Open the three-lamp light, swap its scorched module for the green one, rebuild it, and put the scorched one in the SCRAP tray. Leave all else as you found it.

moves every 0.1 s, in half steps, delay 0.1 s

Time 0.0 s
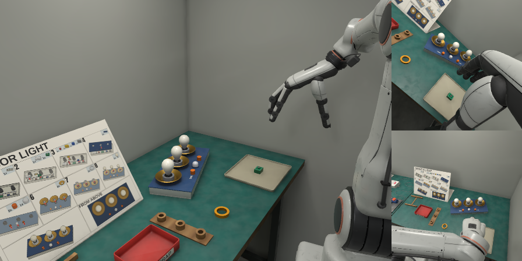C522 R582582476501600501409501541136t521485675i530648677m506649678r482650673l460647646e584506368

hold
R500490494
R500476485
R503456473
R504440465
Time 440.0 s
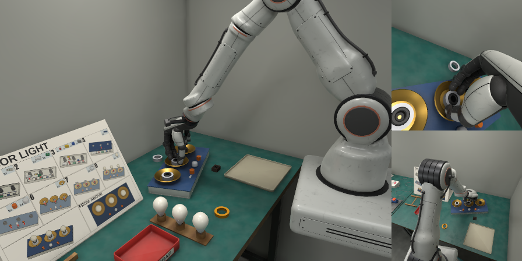C522 R478634512500600500445500583033t522537677i534590678m509592678r486557590l469556581e555489451

R502504501500560500500
R502502501501574498500
R502502501501590498500
R502504501500598500500
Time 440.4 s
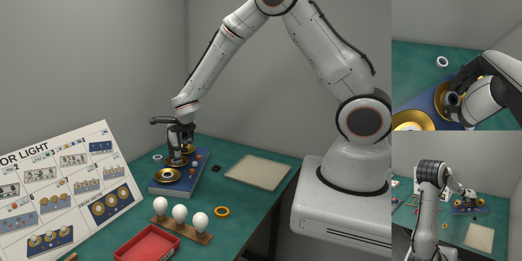C522 R478634513499600500485500599033t521537677i534590678m509592678r486558588l470556579e549492449

R502504501498602499500
R503502499499602497500
R503504499499602497500
R503504499498602499500t503508498i499498499r500500499
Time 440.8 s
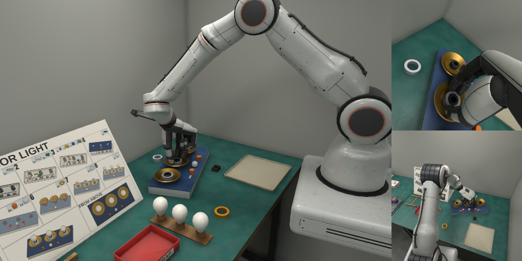C522 R478634513499600501557500582033t521537677i534590678m509592678r486558588l470556579e537504450

R503502499498602499500
R503502499498602499500
R504504500497600501500
R504504500497600501500
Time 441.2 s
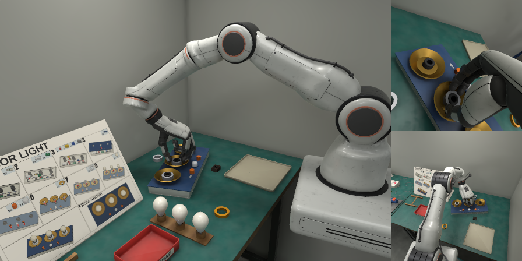C522 R479634513500600502600500509032t522538676i534590678m509592678r486558588l470556579e528527461

R504502500497602501500
R503502497497602501500
R503502497497602501500
R503502497497602503500t501505499i499496499
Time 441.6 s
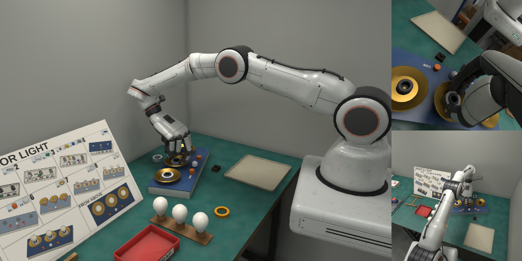C522 R479634513501600502584500445031t522539676i534590678m509592678r486558588l470556579e529538470

R505500498497598503500
R503500497497574503500t501503500i500498500m500499500
R503500497498536504500t501500500i500501500m500500501
R501498498t500499500i500502500m500501500
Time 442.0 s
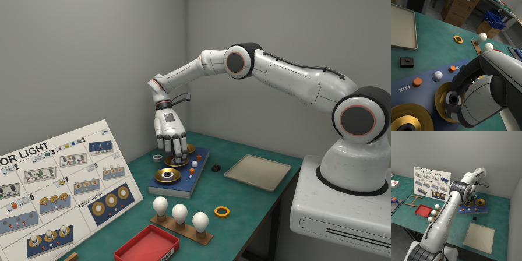C522 R480635513501600501530500404031t522538676i533589678m509592678r486558588l470556579e537534478

R501494498t500498500i500503500m500502500
R503494499499478502500t500498500i500503500m500503499
R502494501499440502500t500497500i500503500m500503500
R498498499500412500500t500496500i500508500m500506500r500500503l500500502
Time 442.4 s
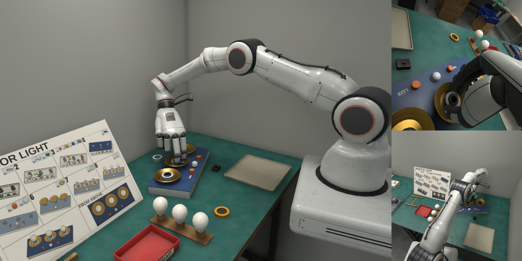C522 R480634513500600500532500405036t522536676i534592678m509594678r486558588l470556579e537533478

R496500498501400498500t500498500
R498500499503398499500t499499500l500500502
R499500497503398499500r499500503l500500503
R501498498503398497500
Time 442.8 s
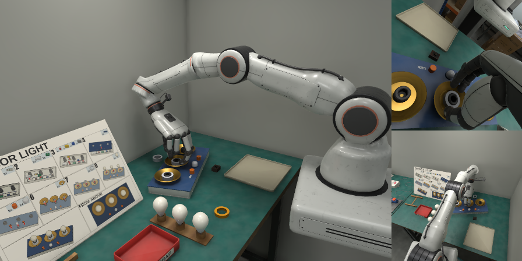C522 R479634513498600500586501449045t522533676i534599678m509600678r486558590l470556581e530536470

R501498498503398497500
R499496497502398496500r500499501l501499501
R499496497503398497500
R500498500503398499500
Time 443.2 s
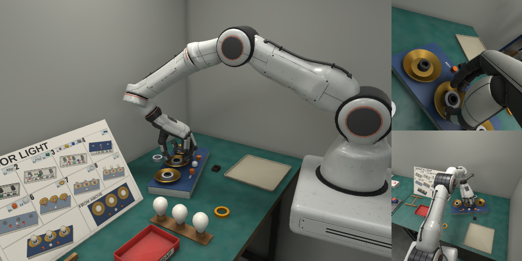C522 R479634513499600499597501524045t521533676i534600678m509600678r486558593l469556584e529521458

R501498498502400501500
R501498498502398501500
R501498498503400499500
R499496497502398501500
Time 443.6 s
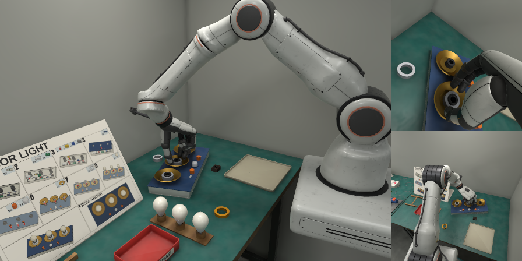C522 R478634513500600500553500585045t521533676i533599678m509599678r486557594l470555584e538503450

R499498497502398501500
R502498496502404501500t500504500i500497500m500495500
R502498494499418502500
R502498496499430502500t500504500i500496500m500495500
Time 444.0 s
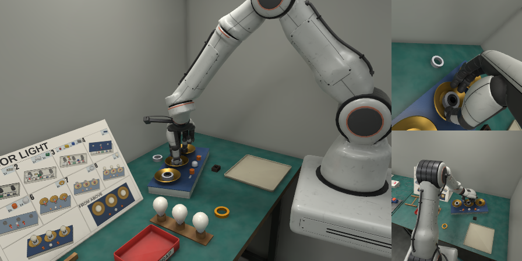C522 R478634513501600501480499598044t521534676i533599678m509599678r486557594l470555584e550492449

R503500497499446502500t500503500i500496500m500495500
R503504497499474502500t500498500i500496500m500495500
R503504499i500496500m500495500
R503502499499500502500i500496500m500501500
